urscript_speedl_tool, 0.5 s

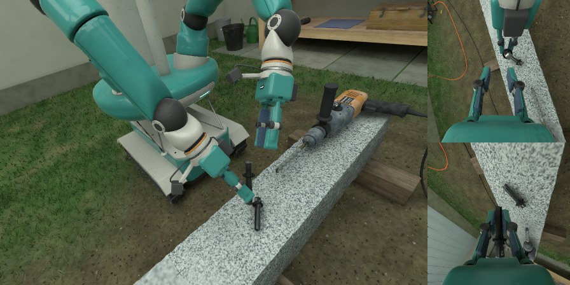R 11 385 300, 56 79 -25, -33 49 81, 13. L 69 287 353, -25 78 -57, -29 50 81, 34. Camera 762, -9 61 79, 99 15 0

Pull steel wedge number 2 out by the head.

speedl(in_tool([0.051, 0.001, 0.022, -0.22, 0.30, -0.55]), a=5) # right
rq_move(254) # right
speedl(in_tool([-0.108, -0.092, -0.072, 0.06, -0.07, 0.02]), a=5) # left
rq_move(166) # left
